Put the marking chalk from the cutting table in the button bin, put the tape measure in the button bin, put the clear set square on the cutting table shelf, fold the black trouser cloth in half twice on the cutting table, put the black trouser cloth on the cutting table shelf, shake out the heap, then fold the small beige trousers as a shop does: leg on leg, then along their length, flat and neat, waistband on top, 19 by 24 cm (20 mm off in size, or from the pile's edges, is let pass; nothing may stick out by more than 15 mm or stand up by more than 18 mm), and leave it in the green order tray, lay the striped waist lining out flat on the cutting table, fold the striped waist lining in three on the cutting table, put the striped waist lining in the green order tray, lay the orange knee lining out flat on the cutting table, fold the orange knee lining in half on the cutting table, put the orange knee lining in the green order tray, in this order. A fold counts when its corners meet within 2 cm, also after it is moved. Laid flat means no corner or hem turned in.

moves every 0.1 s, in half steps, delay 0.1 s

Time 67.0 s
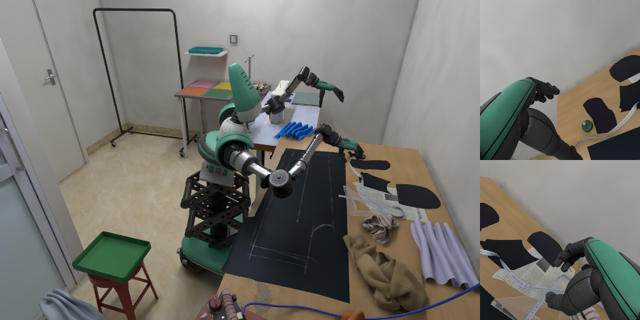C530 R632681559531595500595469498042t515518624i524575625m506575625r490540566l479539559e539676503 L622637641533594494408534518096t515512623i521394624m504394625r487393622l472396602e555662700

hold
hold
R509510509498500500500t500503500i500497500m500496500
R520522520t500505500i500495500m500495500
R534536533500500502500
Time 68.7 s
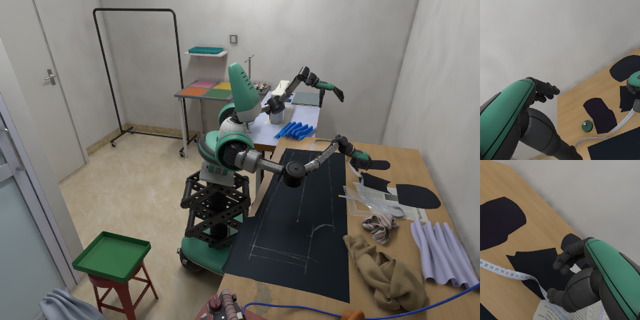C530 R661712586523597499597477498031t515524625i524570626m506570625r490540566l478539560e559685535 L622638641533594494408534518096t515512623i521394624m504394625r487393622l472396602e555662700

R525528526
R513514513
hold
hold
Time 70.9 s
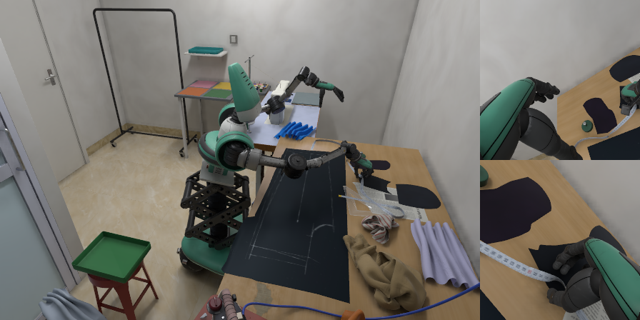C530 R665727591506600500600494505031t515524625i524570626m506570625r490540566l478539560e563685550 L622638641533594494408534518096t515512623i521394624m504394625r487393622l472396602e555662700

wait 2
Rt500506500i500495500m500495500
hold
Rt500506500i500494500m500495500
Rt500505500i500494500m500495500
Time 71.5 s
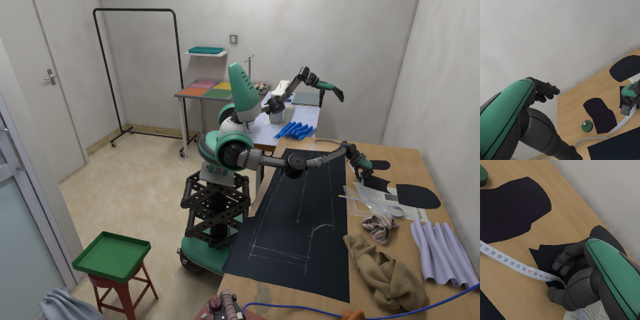C530 R665727591506600500600494505024t515528625i524566626m506566625r490540566l478539560e563685551 L622638641533594494408534518096t515512623i521394624m504394625r487393622l472396602e555662700

Rt500505500i500494500m500495500
Rt500505500i500494500m500495500
Rt500505500i500494500m500495500
Rt500506500i500494500m500495500
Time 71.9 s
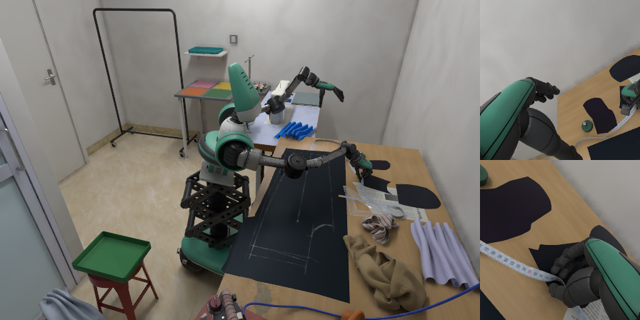C530 R665727591506600500600494505012t515533625i524560626m506560625r490540566l478539560e563685551 L622638641533594494408534518096t515512623i521394624m504394625r487393622l472396602e555662700

Rt500506500i500494500m500495500
Rt500506500i500494500m500495500
Rt500506500i500493499m500495500
Rt500507499i499494498m500495500
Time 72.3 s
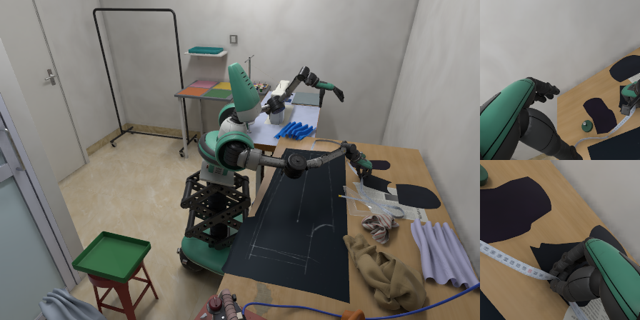C530 R665727591506600500600494505000t515540625i524553626m506555625r490540566l478539560e563685551 L622638641533594494408534518096t515512623i521394624m504394625r487393622l472396602e555662700

Rm500494499
Rt500505499i499497499m500496499
Rt502513495i498494498m499494497r500500498l501500499
Rt503524490i496489496m498490494r500500497l501500497
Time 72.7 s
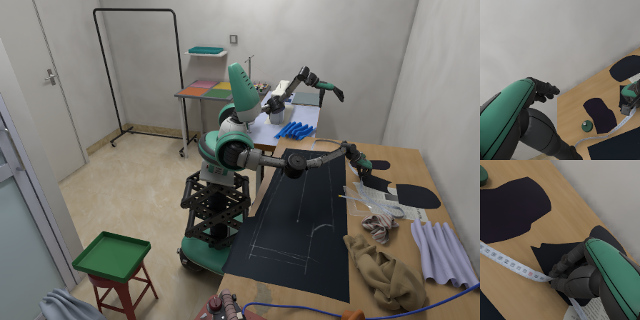C530 R665727591506600500600494505000t514541626i524550625m507552626r490540566l478539560e563685551 L622637641533594494408534518096t515512623i521394624m504394625r487393622l472396602e555662700

Rt504532484i495485493m498486491
Rt504530485r500500497l501500497
Ri496485493r500500497l501500497
R498494500
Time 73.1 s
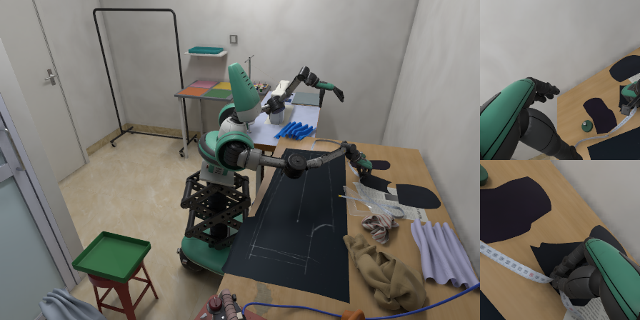C530 R665727591506600500600494505000t513543625i521550626m506551625r490540563l479539557e563685551 L622638641533594494408534518096t515512623i521394624m504394625r487393622l472396602e555662700

R498488500t505529486r500500497l500500498
R498480500500500498500l500500498
R498474500r500501497l500500498
R498470500500500496500l500501498
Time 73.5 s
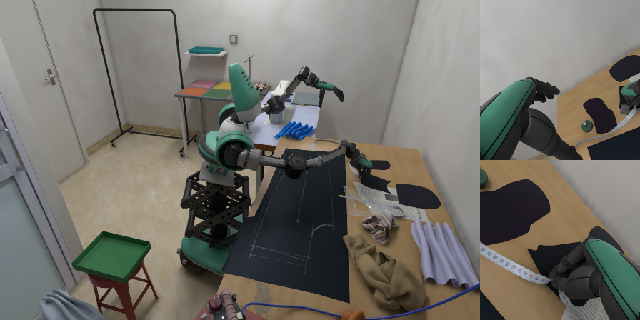C530 R665726591506600500600494505000t514544624i524548625m507551625r490540560l479539555e563684550 L622638641533594494408534518096t515512623i521394624m504394625r487393622l472396602e555662700

R498470500r500501498
R498470500502500496500r500501498l500501499
R498470500502500496500l500501499e501486486
R498476498r500501499
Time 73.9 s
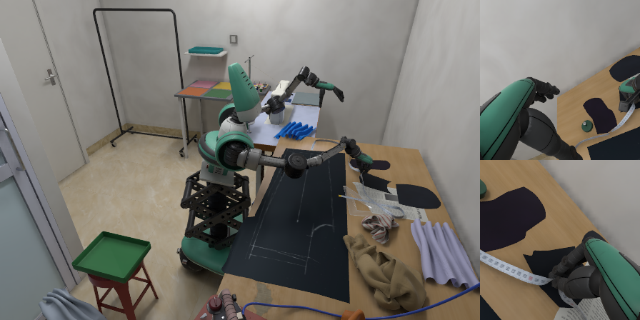C530 R665719591509600500599491505000t514544624i524548625m507551625r490541557l479540552e563683548 L622638641533594494408534518096t515512623i521394624m504394625r487393622l472396602e555662700

R498482500500500498500r500501499l500501499
R498488500
Rr499501499
hold
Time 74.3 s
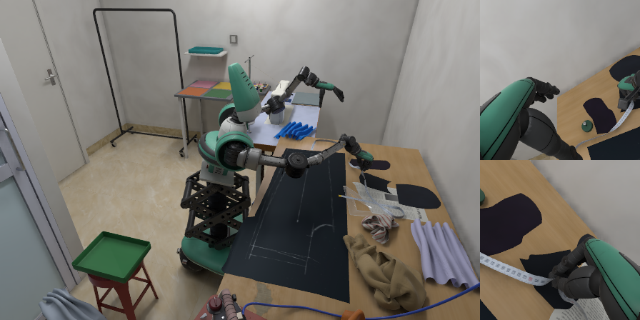C530 R665715591511599500599489505000t514544624i524548625m507551625r490542556l478542551e563681546 L622638641533594494408534518096t515512623i521394624m504394625r487393622l472396602e555662700

hold
Rr500501500
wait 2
R496486498500500496500 L497504506
R489472495499500492500 L491508513500502498500
R483456492501500488500 L486514522500504498500
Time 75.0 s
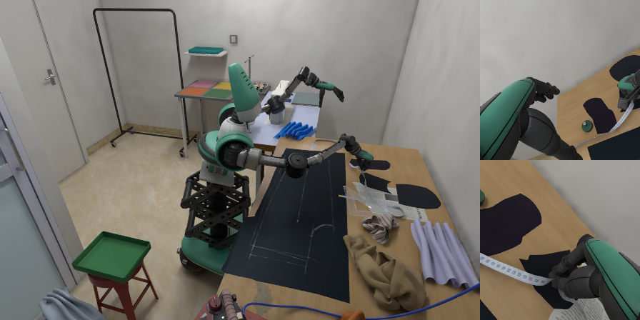C530 R665714591512599500599488505000t514543624i524548625m507551625r490543556l478542551e563681545 L622638642533594494408534518096t515512623i521394624m504394625r487393622l472396602e554662700

R479444490501500486500 L485518528500504498500
R479438488501500486500 L483520530498504498500
R479438488502500484500 L483520530498504496500
R477440488502500484500 L485522530500504496500
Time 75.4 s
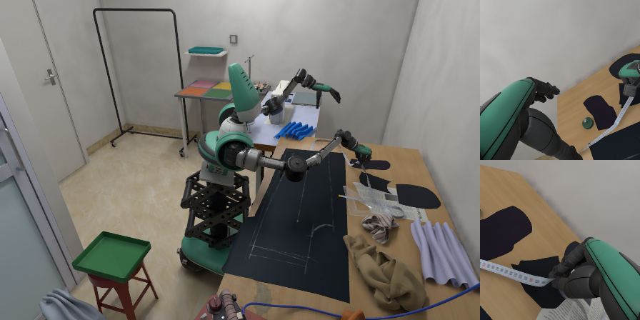C530 R662705590520598500598480505000t514543624i524548625m507551625r490543556l478542551e561680537 L620641646534594493409535520096t515512623i521394624m504394625r487393622l472396602e552667707

R475442489500500484500 L485522528500504498500
R470444485501500486500e486488459 L486520520500506498500
R462450482501500486500 L489520513500506498500
R458454480501500486500 L491520509500506498500
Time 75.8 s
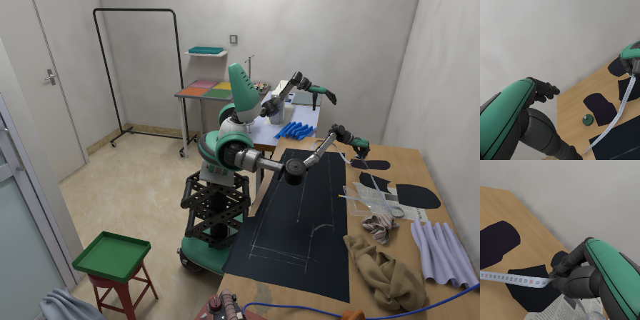C530 R656691587533594501594467504000t514543624i524548625m507551625r490543556l478542551e558679529 L617646652537593490411538524096t515512623i521394624m504394625r487393622l472396602e547673713

R458454480501500486500 L491520509500504498500
R458454480501500486500 L491520509498504496500
R458454480501500488500 L491520509498506496500
R458454480501500488500 L491520509500506498500
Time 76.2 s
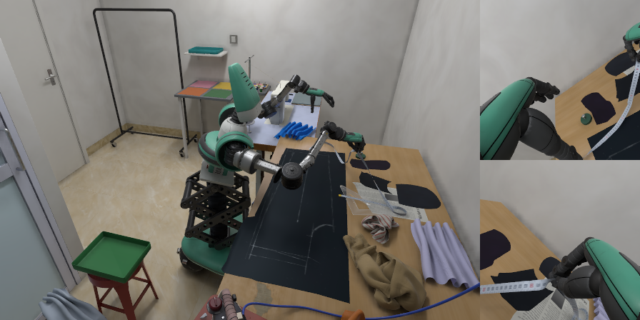C530 R648681583543590501590457504000t514543624i524548625m507551625r490543556l478542551e553678519 L615651654538592488412540527096t515512623i521394624m504394625r487393622l472396602e543677717

R460456480501500486500 L491518507500504498500
R468464483501500488500 L492514505500504498500
R477474488501500492500e486490479 L494512505
R487486495i495487494 L496506504500502500500
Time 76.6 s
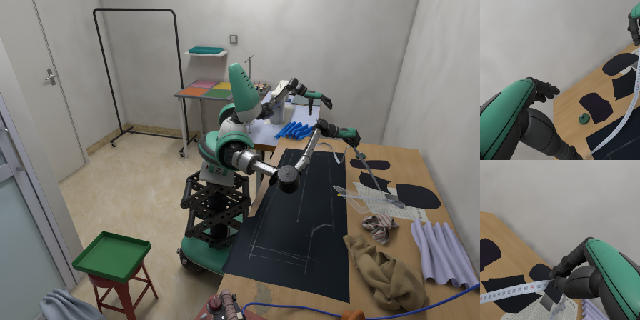C530 R640672579552585502585448504000t514544624i524548625m507551625r490543556l478542551e548678513 L613655656540591487414542530096t515512623i521394624m504394625r487393622l472396602e540680721

R496494498 L498502502
hold
Ri494490495
hold
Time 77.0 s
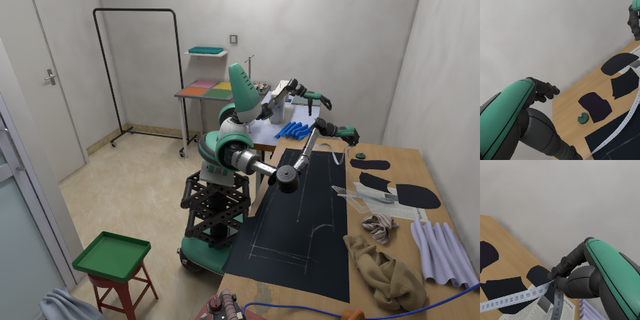C530 R638670578553585502585447504000t514544624i526546624m507551625r490543556l478542551e547676511 L613656656540591486414542530096t515512623i521394624m504394625r487393622l472396602e539681721

R498496500 L500494500
R498486500e499500506 L498486500e496490498
R498474500e497498512 L496476500500500498500e492480497
R496464500500500498500e493486513 L494464501e489472495
